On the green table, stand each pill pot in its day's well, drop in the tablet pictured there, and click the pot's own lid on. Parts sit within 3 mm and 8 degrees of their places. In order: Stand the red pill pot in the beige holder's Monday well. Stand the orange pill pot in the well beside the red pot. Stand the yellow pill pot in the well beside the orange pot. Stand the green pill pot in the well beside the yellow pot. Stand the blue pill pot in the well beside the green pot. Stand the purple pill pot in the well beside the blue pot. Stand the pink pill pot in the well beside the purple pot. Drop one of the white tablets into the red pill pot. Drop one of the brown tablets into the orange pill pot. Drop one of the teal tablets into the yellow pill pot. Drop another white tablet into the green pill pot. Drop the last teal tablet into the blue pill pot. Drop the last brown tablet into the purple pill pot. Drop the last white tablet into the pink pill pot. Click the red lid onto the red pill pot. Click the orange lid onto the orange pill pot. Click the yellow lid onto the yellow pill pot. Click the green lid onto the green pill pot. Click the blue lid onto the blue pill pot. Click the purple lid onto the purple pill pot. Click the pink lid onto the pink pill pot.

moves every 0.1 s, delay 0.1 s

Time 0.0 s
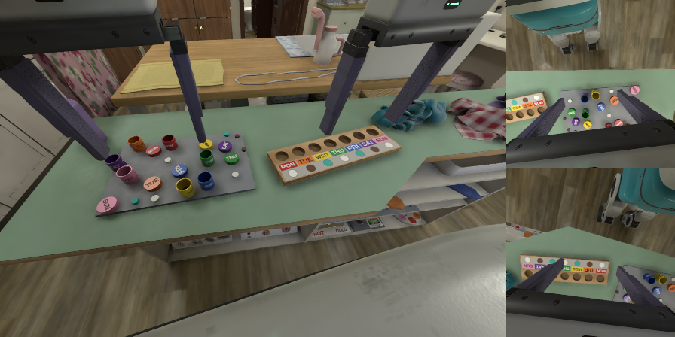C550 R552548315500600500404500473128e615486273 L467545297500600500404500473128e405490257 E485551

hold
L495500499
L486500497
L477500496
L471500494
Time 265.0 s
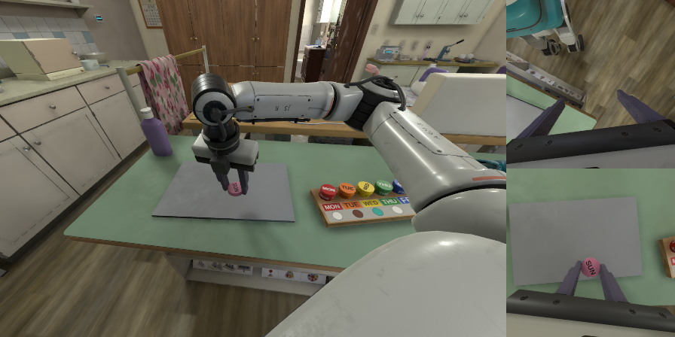C540 R498588333506597522596501471044e570530333 L406549260500600500415500447128e384508193 E468540

R556500505499507499500
R555500505500508499500
R555500505500508499500
R555500505500507499500
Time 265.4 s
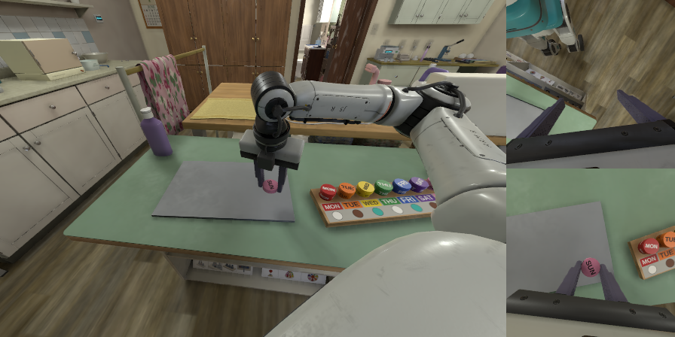C540 R522588335508597521592501461044e594533325 L406549260500600500415500447128e384508193 E468540

R556501506500507500500
R556500506500508500500
R555500505499508499500
R555500505500508499500
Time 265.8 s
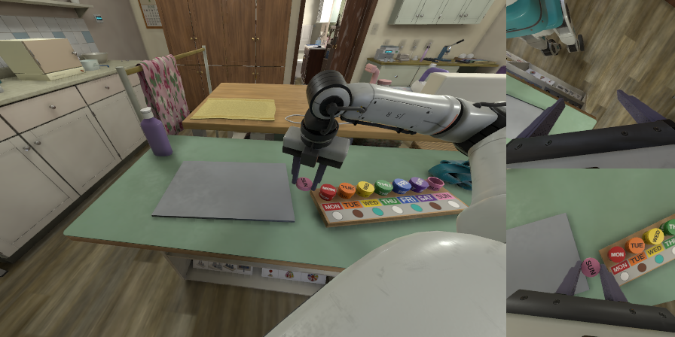C540 R544588337509598520588501452044e611536313 L406549260500600500415500447128e384508193 E468540

R555500506500508499500
R555500505500508499500
R555500505500507499500
R555500506500507499500
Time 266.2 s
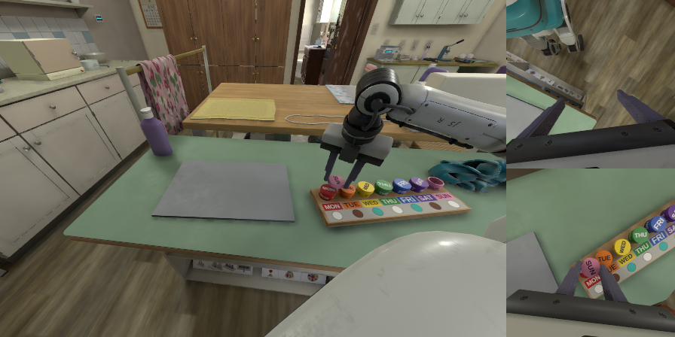C540 R571588340513598518581500441044e628539290 L406549260500600500415500447128e384508193 E468540

R555500506500507499500e514509463
R555500506500507500500e511510467
R554500505500507500500
R555500505500506499500e507496473
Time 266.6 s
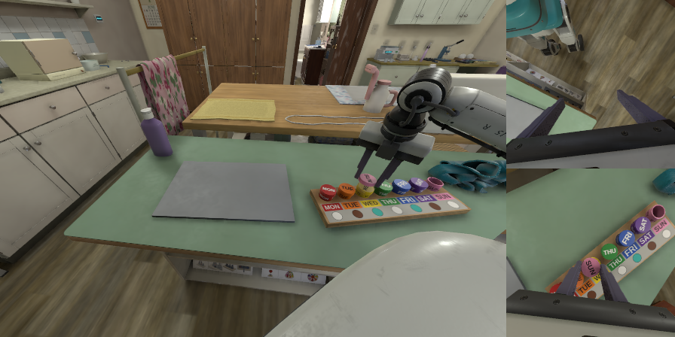C540 R595589343514598516574500433044e633543275 L406549260500600500415500447128e384509193 E468540

R555500506501506499500
R555500506501506499500
R555499506501505499500
R555500505500504499500e501501490
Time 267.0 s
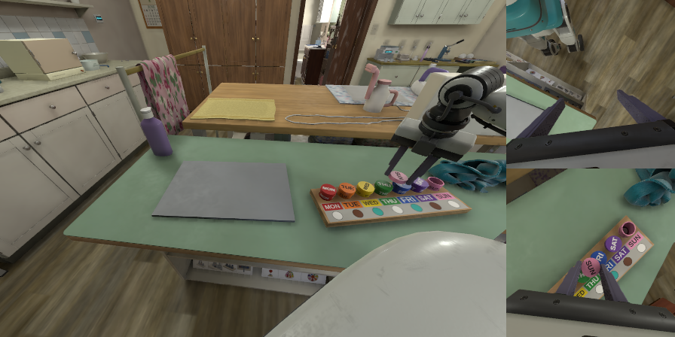C540 R620588345516598515568500426044e635541266 L406549260500600500415500447128e384508193 E468540

R553500505500504499500e501502494
R550501506500504499500e500499498
R543504505500503499500e500499500
R533507504501502499500e500499500
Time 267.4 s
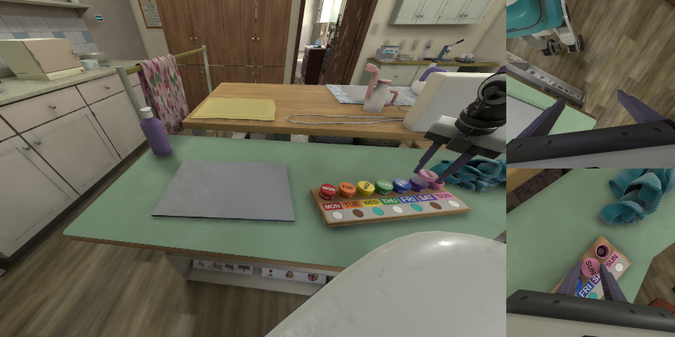C540 R643589347516598513563500423044e635541265 L406549260500600500415500447128e384508193 E468540

R521508503e500501500
R510508502e500501500
Re500501500
R500502500
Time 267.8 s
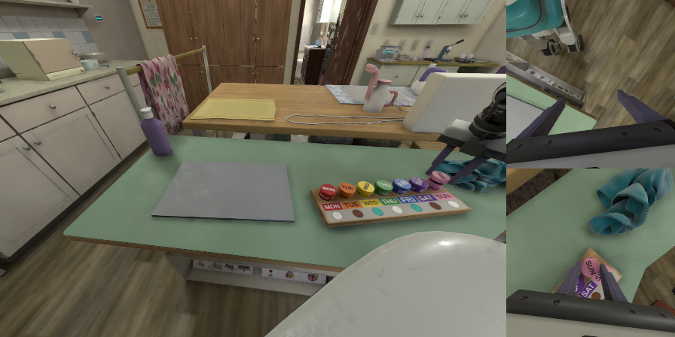C540 R651592348517598514562500422044e635541265 L406549260500600500415500447128e384508193 E468540

hold
hold
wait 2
R500502501
R500504501
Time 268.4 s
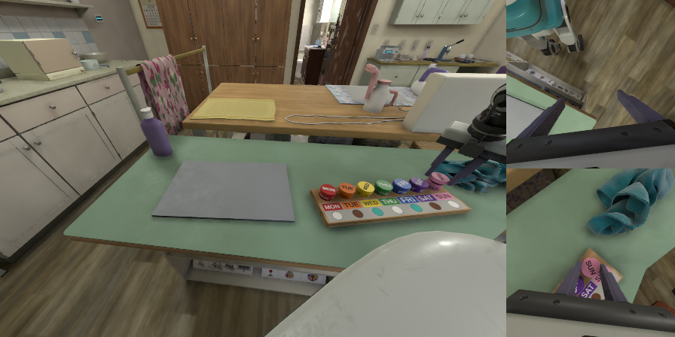C540 R651593348517597514562500422044e635541265 L406549260500600500415500447128e384508193 E468540

R500505500
R500506500
R500506500
R501505499
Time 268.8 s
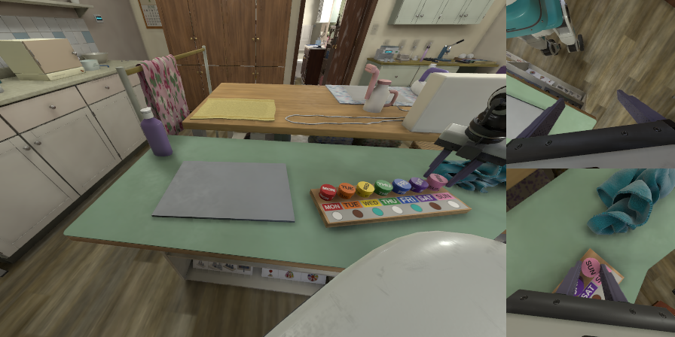C540 R651595348517597514563500422044e635541265 L406549260500600500415500447128e384508193 E468540

R501505499
R500505499
R500506499
R500501500
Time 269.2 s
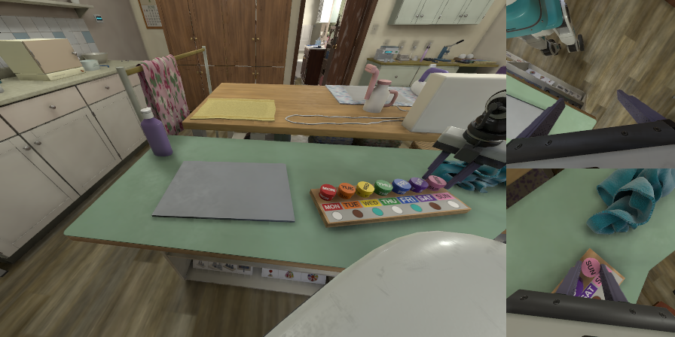C540 R651596348518597514563500422044e635541264 L406549260500600500415500447128e384508193 E468540

hold
R501501501
hold
hold
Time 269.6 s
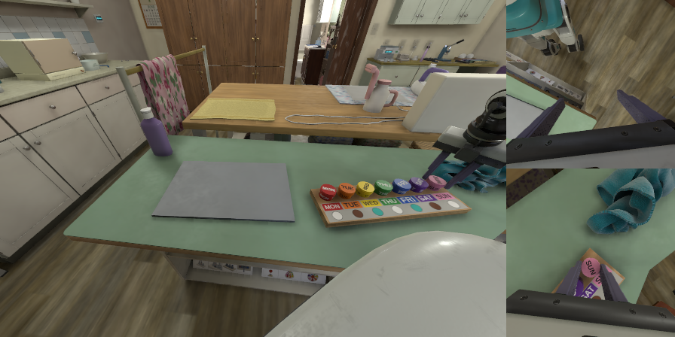C540 R651596348517597514562500422044e635541264 L406549260500600500415500447128e384508193 E468540

hold
R500501500500500500514
hold
hold
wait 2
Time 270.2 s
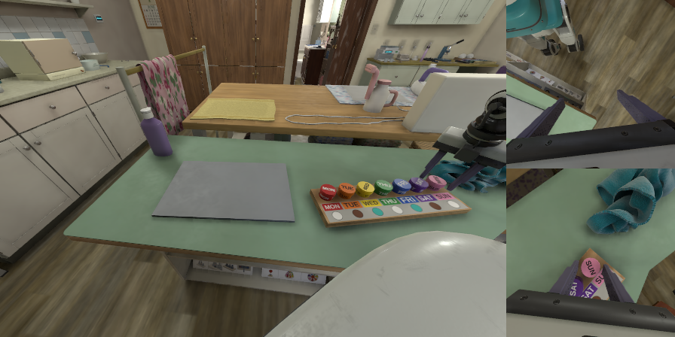C540 R651596348517598514563500422058e635541264 L406549260500600500415500447128e384508193 E468540

R500496500497500504500
R501491500493500508500
R500492501491500511500
R499497501491500511500
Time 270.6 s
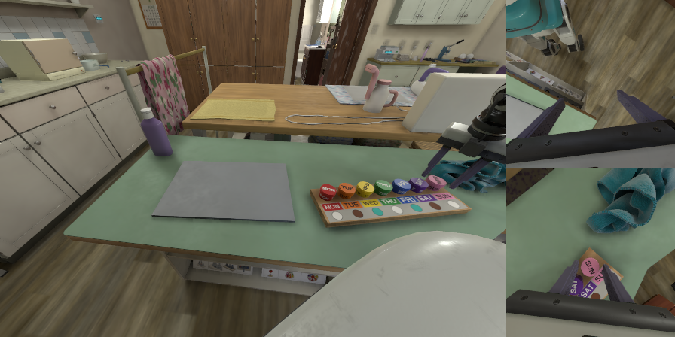C540 R651594348507600505562500422058e634540271 L406549260500600500415500447128e384508193 E468540

R499499500494500508500
hold
hold
R500500500500500499461
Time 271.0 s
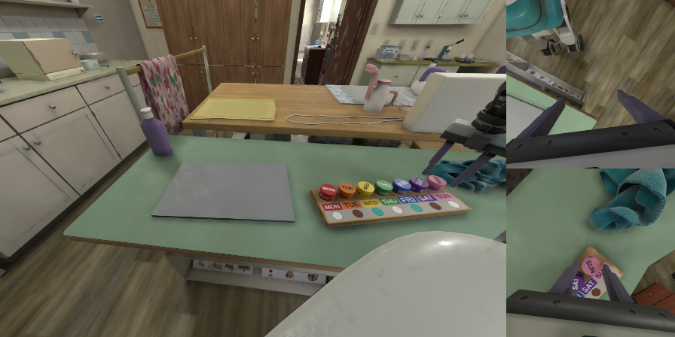C540 R651593348500600500562500422058e633539276 L406549260500600500415500447128e384508193 E468540

hold
hold
hold
hold
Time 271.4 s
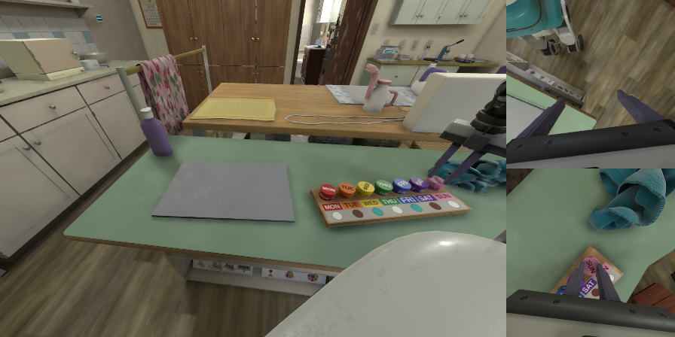C540 R651594348500600500562500422019e633539276 L406549260500600500415500447128e384508193 E468540

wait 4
R500502499
R500504499
R500506499
R500507499
